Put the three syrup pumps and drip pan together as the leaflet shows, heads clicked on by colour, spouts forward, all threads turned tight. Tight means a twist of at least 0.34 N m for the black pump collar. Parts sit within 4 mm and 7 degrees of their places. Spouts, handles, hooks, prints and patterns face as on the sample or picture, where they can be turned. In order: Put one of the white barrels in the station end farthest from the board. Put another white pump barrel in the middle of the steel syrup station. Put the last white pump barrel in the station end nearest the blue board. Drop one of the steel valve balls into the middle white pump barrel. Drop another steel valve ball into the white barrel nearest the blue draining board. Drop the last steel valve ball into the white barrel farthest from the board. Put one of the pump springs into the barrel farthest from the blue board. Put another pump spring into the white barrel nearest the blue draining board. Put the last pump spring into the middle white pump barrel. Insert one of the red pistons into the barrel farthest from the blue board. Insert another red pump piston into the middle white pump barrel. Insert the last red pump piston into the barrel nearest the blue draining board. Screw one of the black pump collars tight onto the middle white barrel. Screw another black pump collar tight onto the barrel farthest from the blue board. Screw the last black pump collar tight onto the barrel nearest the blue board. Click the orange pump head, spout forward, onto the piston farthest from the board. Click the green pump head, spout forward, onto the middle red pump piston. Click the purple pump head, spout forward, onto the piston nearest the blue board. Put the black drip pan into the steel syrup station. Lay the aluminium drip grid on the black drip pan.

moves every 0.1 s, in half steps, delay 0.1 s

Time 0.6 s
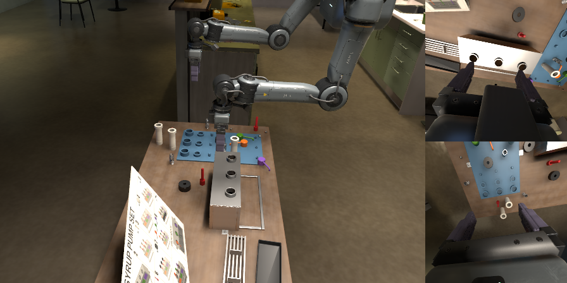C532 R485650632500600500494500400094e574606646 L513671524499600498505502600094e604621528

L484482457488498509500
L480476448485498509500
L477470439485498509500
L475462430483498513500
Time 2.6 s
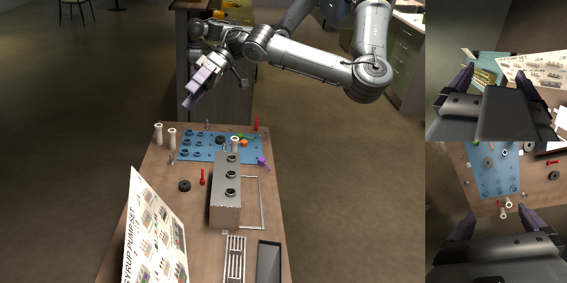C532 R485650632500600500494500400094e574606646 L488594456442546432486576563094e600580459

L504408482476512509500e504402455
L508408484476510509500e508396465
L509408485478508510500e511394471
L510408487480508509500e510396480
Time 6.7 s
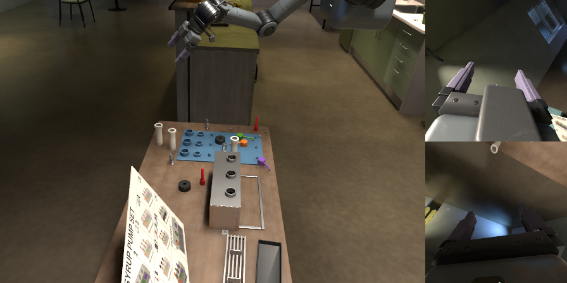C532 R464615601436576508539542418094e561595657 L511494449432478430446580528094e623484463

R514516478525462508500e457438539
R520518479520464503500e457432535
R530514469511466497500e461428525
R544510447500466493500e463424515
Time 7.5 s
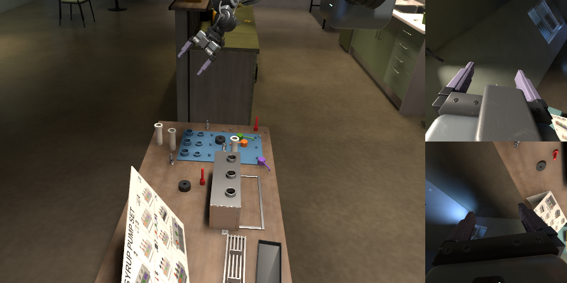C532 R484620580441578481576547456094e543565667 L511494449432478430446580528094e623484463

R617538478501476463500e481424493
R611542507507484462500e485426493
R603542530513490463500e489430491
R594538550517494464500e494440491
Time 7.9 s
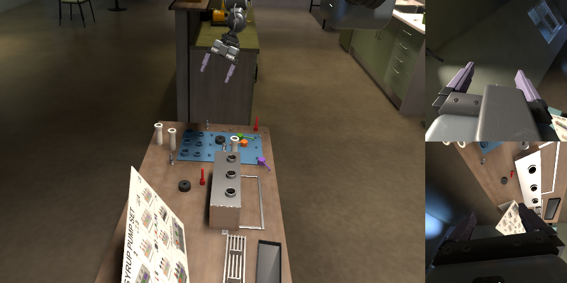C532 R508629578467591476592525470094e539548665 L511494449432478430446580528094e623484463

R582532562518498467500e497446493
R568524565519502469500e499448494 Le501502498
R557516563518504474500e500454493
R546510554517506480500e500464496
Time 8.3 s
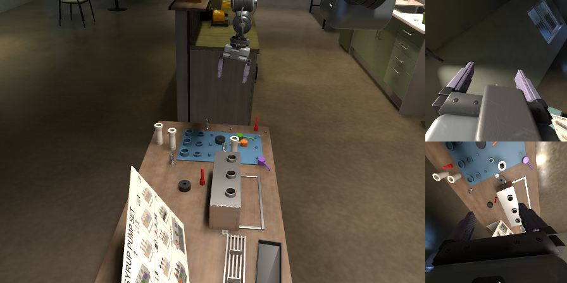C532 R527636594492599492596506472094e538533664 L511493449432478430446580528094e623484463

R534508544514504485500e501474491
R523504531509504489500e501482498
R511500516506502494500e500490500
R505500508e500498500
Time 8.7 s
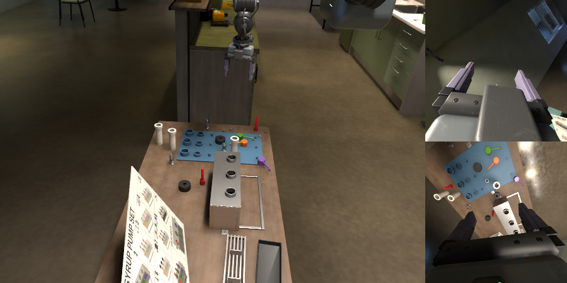C532 R532637601500600500595500469094e538529664 L511494449432478430446580528094e623484463

Re500498500
R500500500
hold
hold
R500506500 L500504500
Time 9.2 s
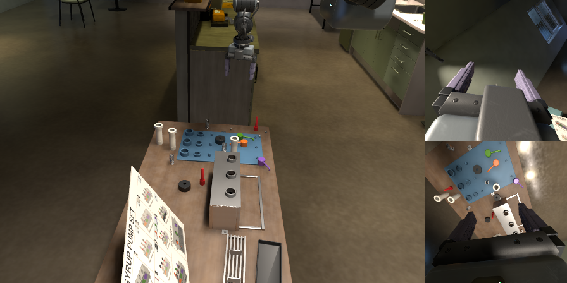C532 R532637601500600500595500469094e538529664 L511494449432478430446580528094e623484463

R500512500e500512500 L500512500e502512501
R501520498e500522500 L500522500e502522501
R501528498e500530500 L500530500e502530501
R500536500e500536500 L500536500e500536500
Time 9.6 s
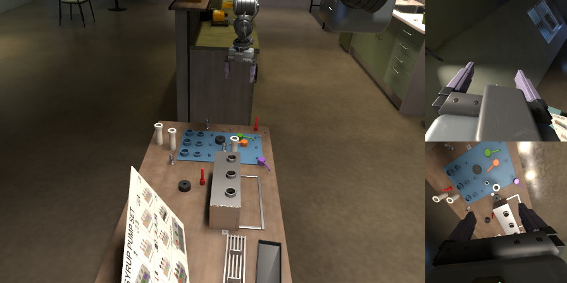C532 R532642601500600500595500469094e538533664 L511498449432478430446580528094e623489463

R499546502e500542500 L500544500e499542497
R500552500e498548499 L500550500e498544496
R500548500e498546499 L500548500e497542498
R500540500e500540500 L500542500e500542500
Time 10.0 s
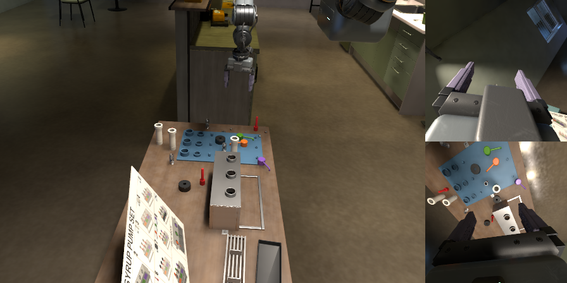C532 R532653601500600500595500469094e538544663 L511509449432478430446580528094e622498463

R500540500e500540500 L500542500e500542500
R500542500e500542500 L500542500e500542500
R500542500e500544500 L500542500e500542500
R500542500e500542500 L500542500e500542500
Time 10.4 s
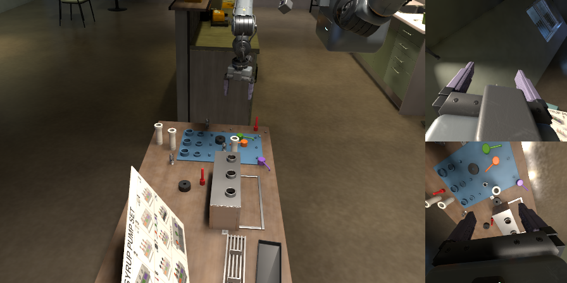C532 R532661601500600500595500469094e538550663 L511517449432478430446580528094e622505463

R500540500e500540500 L500540500e502542501
R500544500e500544500 L500544500e500544500
R500542500e500544500 L500542500e501544498
R500542500e500542500 L500542500e501542498
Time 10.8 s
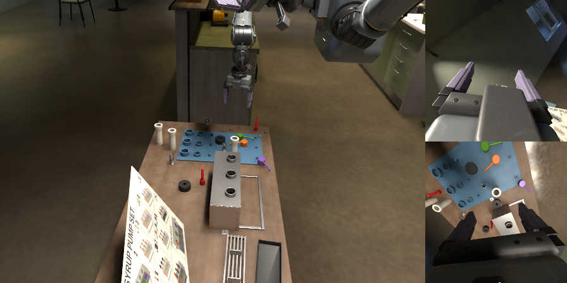C532 R532670601500600500595500469094e538560663 L511527449432478430446580528094e622515463

R500540500e500540500 L500540500e500540500
R500542500e500542500 L500542500e500540500
R500540500e500540500 L500540500e500540500
R500540500e500540500 L500540500e500540500
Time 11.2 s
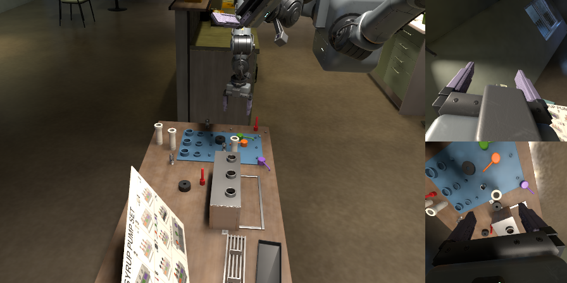C532 R532680601500600500595500469094e538571663 L511537449432478430446580528094e622526463

R500538500e500538500 L500538500e502540501
R500542500e500542500 L500542500e500542500
R500542500e500542500 L500542500e500542500
R500540500e500540500 L500540500e502542501
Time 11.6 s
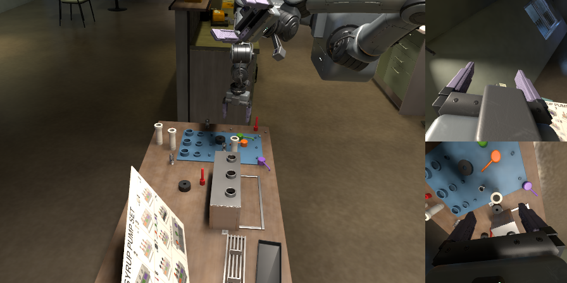C532 R532690601500600500595500469094e538581663 L511546449432478430446580528094e622535463

R500542500e500542500 L500542500e502542501
R500544500e500546500 L500544500e500544500
R500544500e500544500 L500544500e500544500
R500542500e500544500 L500542500e500544500
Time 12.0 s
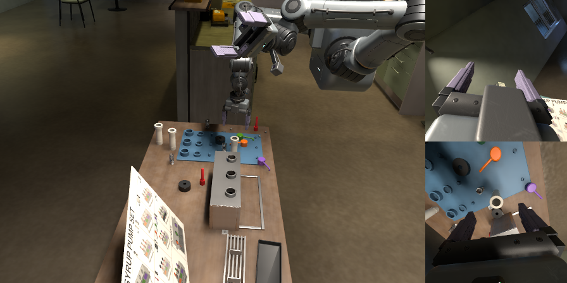C532 R532699601500600500595500469094e538590663 L511555449432478430446580528094e622545463

R500540500e500540500 L500538500e502542501
R500532500e501536503 L500532500e505540503
R500522500e501526503 L500524500e505530503
R500514500 L500514500e502516501
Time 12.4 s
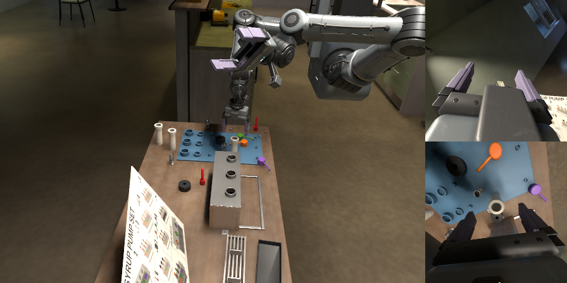C532 R532706601500600500595500469094e538598664 L511563449432478430446580528094e623553463

Le500504500
L500502500
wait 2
R500502500
R500502500500500500464
R500508500
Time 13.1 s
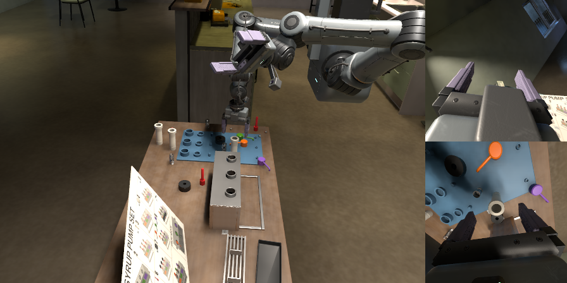C532 R532707601500600500595500469094e538598664 L511563449432478430446580528094e623554464

R500514500
R502516501
R502514501
R500518500
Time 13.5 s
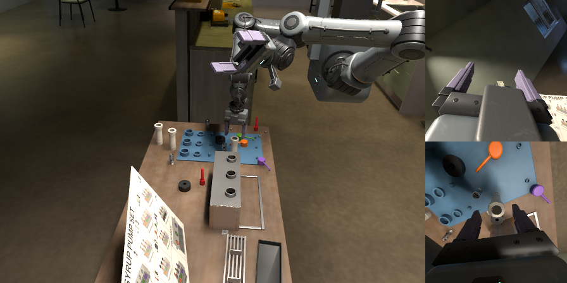C532 R532710601500600500595500469058e538601663 L511563449432478430446580528094e623554463

R500520500
R500522500
R500520500
R500512500
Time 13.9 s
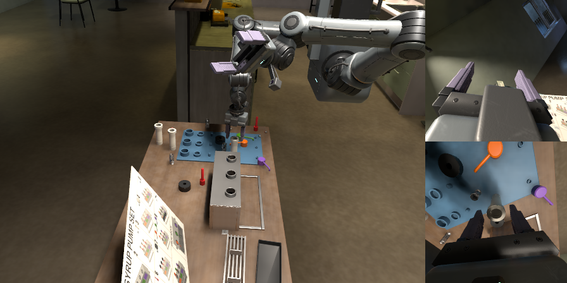C532 R532713601500600500595500469058e538603663 L511563449432478430446580528094e623554463

R500504500
hold
R500502500500500500475
hold
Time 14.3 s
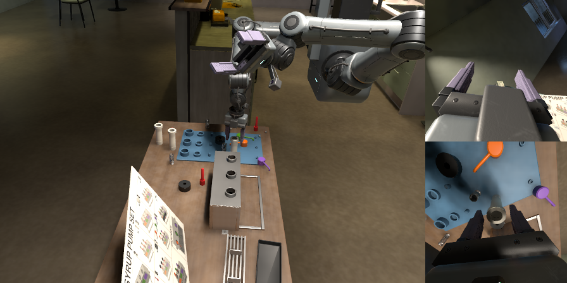C532 R532715601500600500595500469058e538604662 L511563449432478430446580528094e623554463

R500500500
hold
hold
hold
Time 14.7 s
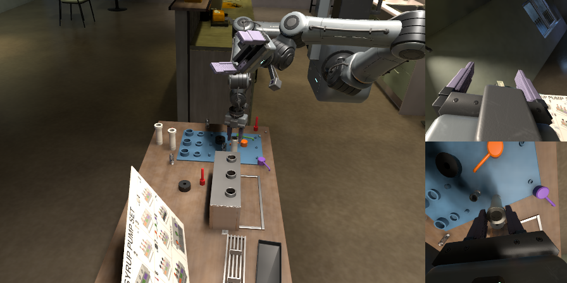C532 R532715601500600500595500469040e538604662 L511563449432478430446580528094e623554463

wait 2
R500492500
R500478500
R500460500
R500442500e504456509
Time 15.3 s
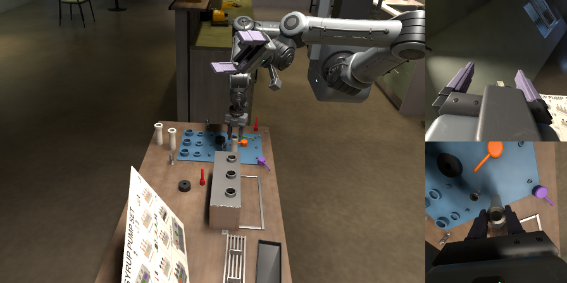C532 R532712601500600500595500469039e538601663 L511563449432478430446580528094e623554463

R500422500e507444511
R498406499e511436516
R500402500e514438516
R500404500e516440517
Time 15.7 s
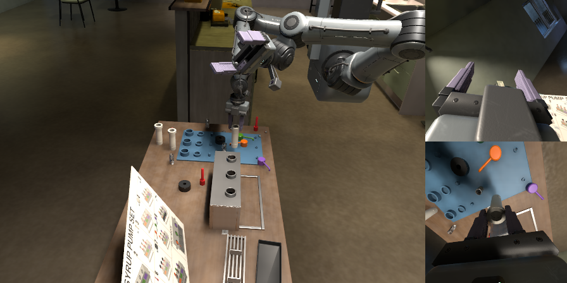C532 R532694601500600500595500469039e540588667 L511563449432478430446580528094e623554463

R500418500e515450514
R500434500e514460511
R500454500
R498472499 L500500500
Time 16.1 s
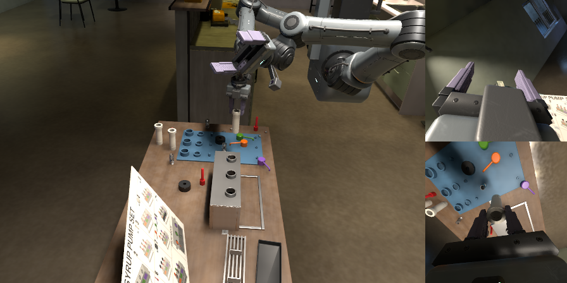C532 R532677601500600500595500469039e543579669 L511563449432478430446580528094e623554464

R498488499
hold
hold
B500501500
B500507504
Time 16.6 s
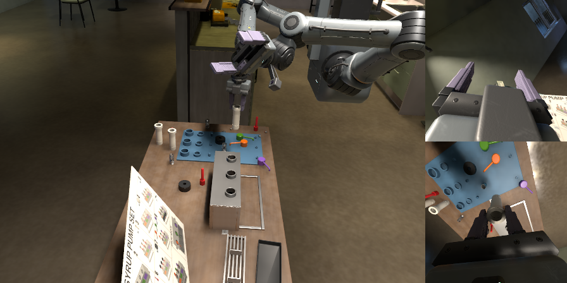C532 R532674601500600500595500469039e544578669 L511563449432478430446580528094e623554463

B500519510
B500532516
B501544522
B502553527
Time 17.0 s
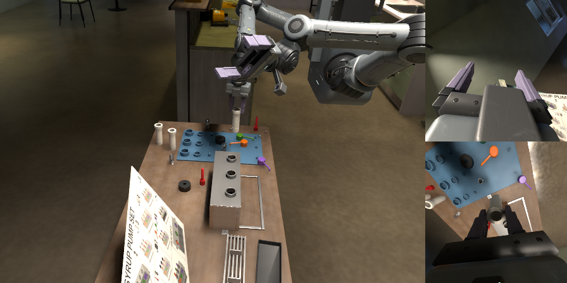C532 R532674592500600500596500472039e541578659 L514563438434478428445579526094e626554456

B502558530
B503560532
B504560531
B504557529
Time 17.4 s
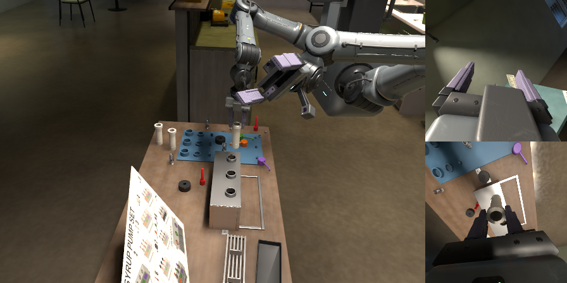C532 R530675557500600500598500481039e533578626 L527563403441478423443580521094e636554431

B503550526
B502540521
R501500506 B502529515
B501516508
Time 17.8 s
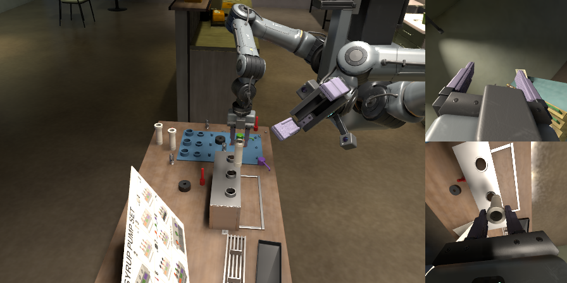C532 R531675524500600500599500489039e528578592 L541563371447478418442580516094e648554407

hold
hold
hold
hold
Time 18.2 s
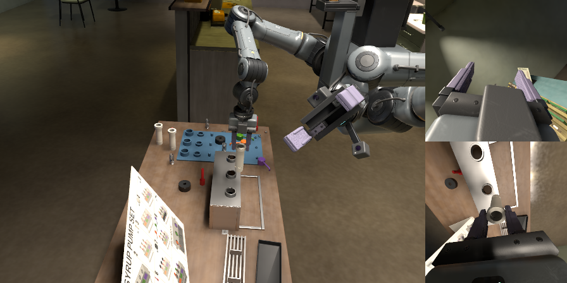C532 R531674522500600500599500490039e528578591 L542563369448478417441580516094e649554406

hold
hold
hold
R497500493
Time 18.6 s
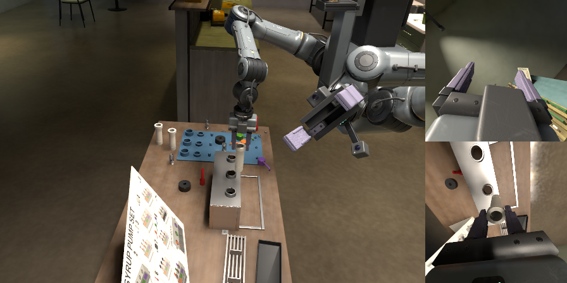C532 R531674522500600500599500490039e528578591 L542563368448478417441580516094e649554406

R494502482
R489504468500498500500
R483508455500496500500
R476512443500494500500
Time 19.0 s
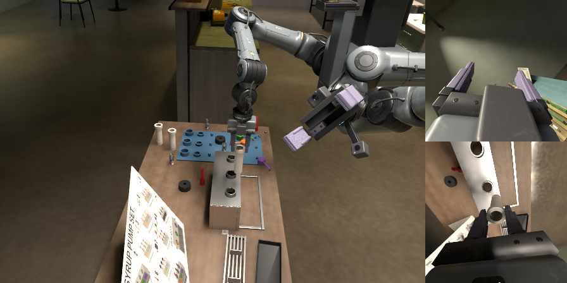C532 R529675517500600500600500491039e528580584 L542563368448478417441580516094e649554406

R475516438500494500500
R479516443
R484516457
R490514475
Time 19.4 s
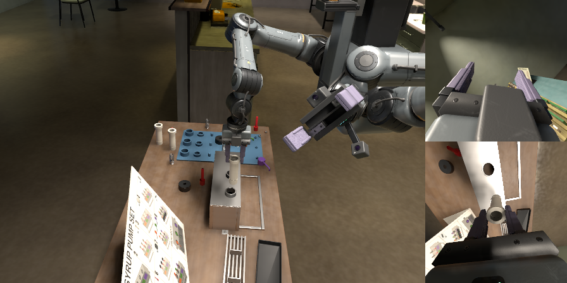C532 R525679504500600501600500494039e529583572 L542563368448478417441580516094e649554406

R494510487
hold
hold
R500500500500498500500
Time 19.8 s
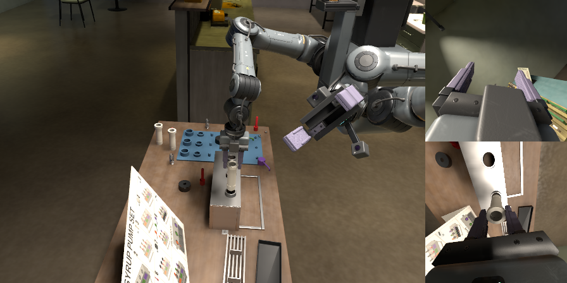C532 R524680501500600500600500494039e529584570 L542563368448478417441580516094e649554406

hold
hold
hold
hold
R500504500
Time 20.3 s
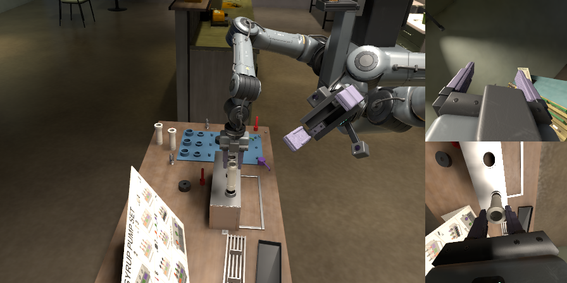C532 R524681501500600500600500495039e529584570 L542563368448478417441580516094e649554406

R500510500
R500516500
R501518498e499506497
R501516498e499504497
